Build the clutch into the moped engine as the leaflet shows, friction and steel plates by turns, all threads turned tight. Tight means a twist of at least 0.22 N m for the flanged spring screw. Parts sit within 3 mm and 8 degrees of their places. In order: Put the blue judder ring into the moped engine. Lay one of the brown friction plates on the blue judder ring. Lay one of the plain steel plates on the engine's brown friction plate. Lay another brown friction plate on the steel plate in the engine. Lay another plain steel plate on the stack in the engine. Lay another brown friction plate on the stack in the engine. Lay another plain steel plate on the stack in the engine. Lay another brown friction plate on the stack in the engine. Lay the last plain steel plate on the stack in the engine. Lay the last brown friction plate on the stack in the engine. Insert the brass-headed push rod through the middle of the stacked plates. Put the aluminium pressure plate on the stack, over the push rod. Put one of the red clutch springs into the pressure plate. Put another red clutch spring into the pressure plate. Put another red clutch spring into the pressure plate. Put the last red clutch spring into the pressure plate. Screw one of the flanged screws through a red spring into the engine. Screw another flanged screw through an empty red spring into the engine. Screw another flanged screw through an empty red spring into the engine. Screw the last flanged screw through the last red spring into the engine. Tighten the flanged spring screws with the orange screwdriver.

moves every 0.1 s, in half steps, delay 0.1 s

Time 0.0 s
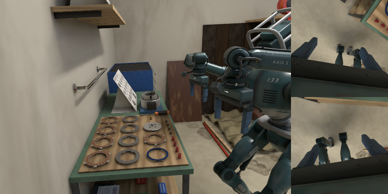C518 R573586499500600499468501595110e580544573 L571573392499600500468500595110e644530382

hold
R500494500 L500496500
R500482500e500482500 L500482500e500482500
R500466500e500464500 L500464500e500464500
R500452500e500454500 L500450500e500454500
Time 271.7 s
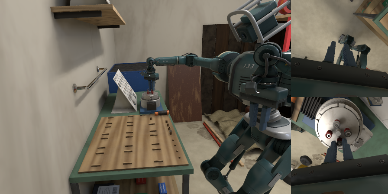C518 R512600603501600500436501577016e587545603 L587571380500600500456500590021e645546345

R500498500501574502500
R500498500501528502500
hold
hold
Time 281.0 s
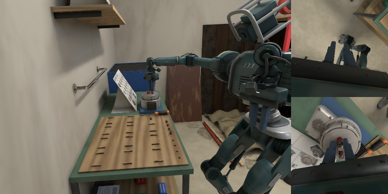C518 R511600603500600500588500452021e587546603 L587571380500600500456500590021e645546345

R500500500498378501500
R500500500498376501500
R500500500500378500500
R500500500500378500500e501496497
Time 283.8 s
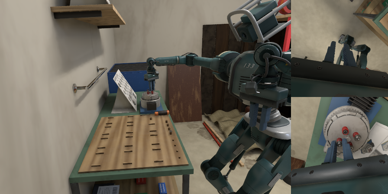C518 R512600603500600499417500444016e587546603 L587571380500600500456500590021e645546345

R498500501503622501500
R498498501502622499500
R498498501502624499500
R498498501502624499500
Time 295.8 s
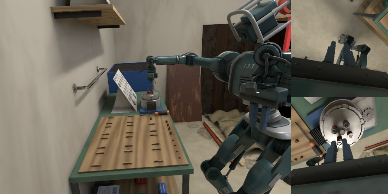C518 R512597595501600500517500599016e586546603 L587571380500600500456500590021e645547345

R500510500
R500510500
R500510500
R500508500
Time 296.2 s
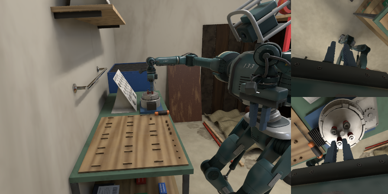C518 R512599595501600500517500599016e587546603 L587571380500600500456500590021e645547345

R500500500
hold
hold
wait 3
R498500501500550500500
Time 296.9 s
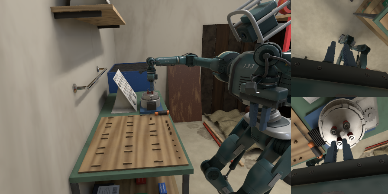C518 R512599595501600500517500599016e587546603 L587571380500600500456500590021e645547345

R498500501501600502500
R497500499503618501500
R499500498502620499500
R499500498500620500500
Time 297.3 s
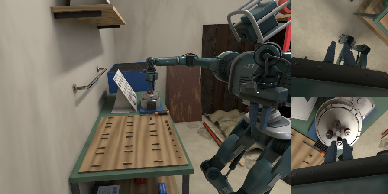C518 R512599595501600500575499566016e587547603 L587571380500600500456500590021e645547345

R499500498501620502500
R497500499503620501500e502496499
R497500499500620500500
R497500499500620500500
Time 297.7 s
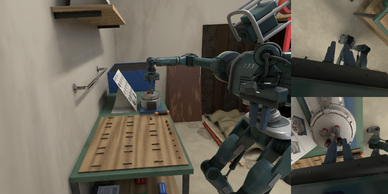C518 R512599595501600501599499484016e587547603 L587571380500600500456500590021e645547345

R496500498501620502500
R496500498503620501500
R496500498501620502500e499492498
R496500500501620502500
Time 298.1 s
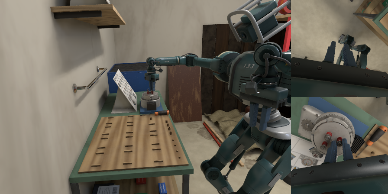C518 R512599595501600500550500413016e587546603 L587571380500600500456500590021e645547345

R496500500501620502500
R496500500503622501500
R496498500503620501500
R496498500503620501500
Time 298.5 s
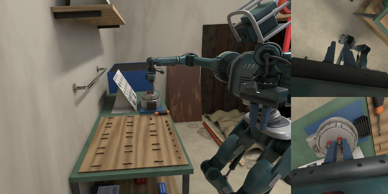C518 R512599595501600500475500403016e587546603 L587571380500600500456500590021e645547345

R496498500503620501500
R496498500503620501500
R496498500503620501500e502492499
R497498502503620501500
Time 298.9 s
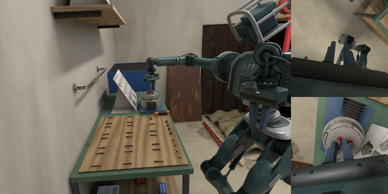C518 R512599595501600500409501458016e586547603 L587571380500600500456500590021e645547345

R497498502503620501500
R497498502503622501500
R497498502503622501500
R498498501503620501500
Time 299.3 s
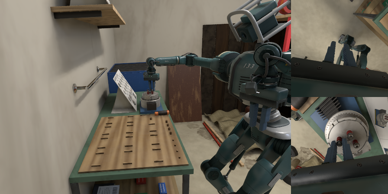C518 R512599595501600500415501553016e586546603 L587571380500600500456500590021e645546345

R498498501501612502500
R498498501501572502500
hold
hold
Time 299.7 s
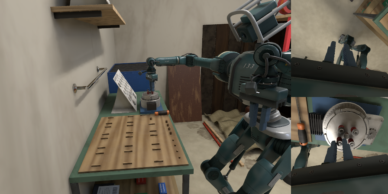C518 R512599595501600500463500593016e587547603 L587571380500600500456500590021e645546345

hold
R498500501500450500510
R498500501498400501506e499492498
R500500500498378501500
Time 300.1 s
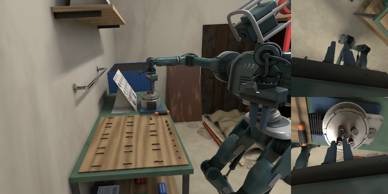C518 R512599595501600500443500582025e586546603 L587571380500600500456500590021e645546345

R500500500498378501500
R500502500500378500500
R500502500500378500500
R502502499500376500500
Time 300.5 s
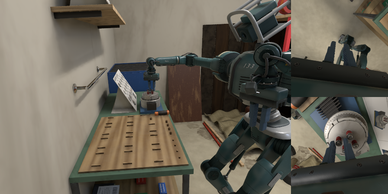C518 R512599595500600500400500507022e586546603 L587571380500600500456500590021e645546345

R500500500498378501500
R500500500498378501500
R499500498498378501500
R500498500498378501500e502492499
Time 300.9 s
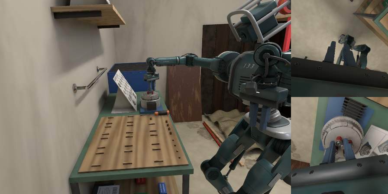C518 R512599595500600500425500434022e587547603 L587571380500600500456500590021e645546345

R500500500500378500500
R500498500500378500500
R500500500500378500500
R501500502497378499500
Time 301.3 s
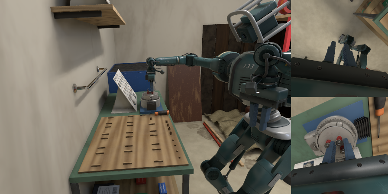C518 R512599595500600500516500401022e587546603 L587571380500600500456500590021e645547345

R500500500497378499500
R500500500498378501500
R500500500498376501500
R500500500500376500500e500498500
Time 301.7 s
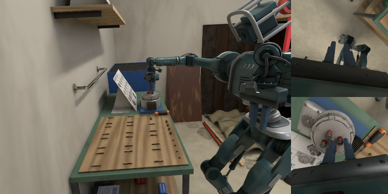C518 R512599595500600500581500441022e587547603 L587571380500600500456500590021e645547345

R499500498500378500500
R500502500498378501500
R500502500497378499500
R501500502500378500500
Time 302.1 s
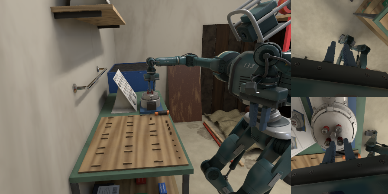C518 R512599595500600500596500527022e587547603 L587571380500600500456500590021e645546345

R499498498498378501500e499494498
R500500500498378501500
R498500501500386500500
R501500502500428500500
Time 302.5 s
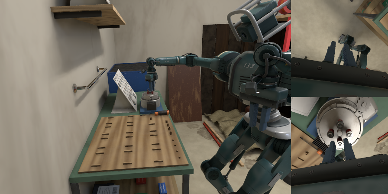C518 R512599595500600500539500592022e587546603 L587571380500600500456500590021e645546345

R500500500500480500489
R500500500500546500500
R500500500502596499500
R500500500502618499500
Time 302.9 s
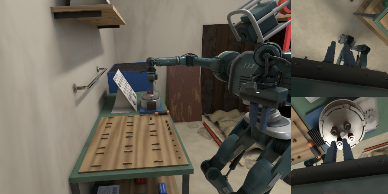C518 R512599595500600500531500595016e587547603 L587571380500600500456500590021e645546345

R499500498500622500500
R499500498500622500494e501492497
R499500498502622499500
R499500498502622499500
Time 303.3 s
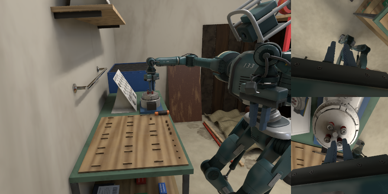C518 R512599595500600500589500545016e587547603 L587571380500600500456500590021e645547345

R498500497501622502500
R496500498501622502500
R496500498501622502500
R496500498501622502500
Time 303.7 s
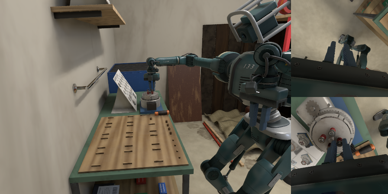C518 R512599595501600500591499458016e587547603 L587571380500600500456500590021e645547345

R496500498501622502500
R494500499501622502500e500496500
R494500499501622502500
R494500499503622501500
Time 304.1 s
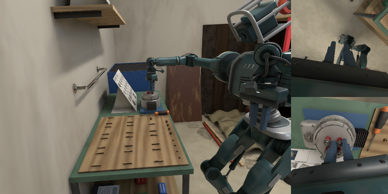C518 R512599595501600500513499401016e587546603 L587571380500600500456500590021e645546345

R493498500503622501500
R494498501504624502500
R494498501504624502500e502496499
R494498501502622503500
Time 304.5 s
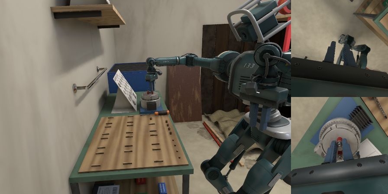C518 R512599595501600500439501421016e586547603 L587571380500600500456500590021e645546345

R494498501501622502500
R497498502503622501500
R497498502503622501500
R497498502503624501500e502492499
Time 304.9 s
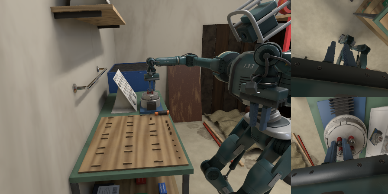C518 R512599595501600500400501509016e587547603 L587571380500600500456500590021e645547345

R497498502503624501500
R497498502503622501500
R498498501503614501500
R498498501501574502500
